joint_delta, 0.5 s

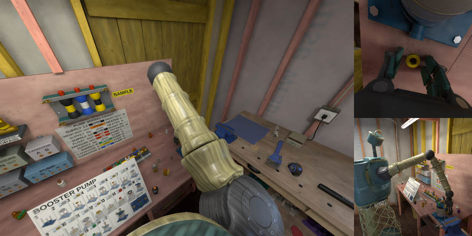R joints 114 21 -31 96 49 -27 115, 591 -658 23, -1 0 -100, 22 97 0, 56. Torso joints 757. Base. Head -49 35. Camera 108 -68 822, 53 -62 -58, -76 -65 0

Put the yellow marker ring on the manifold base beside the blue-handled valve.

R499501500499500500500459 B500500500 E500500
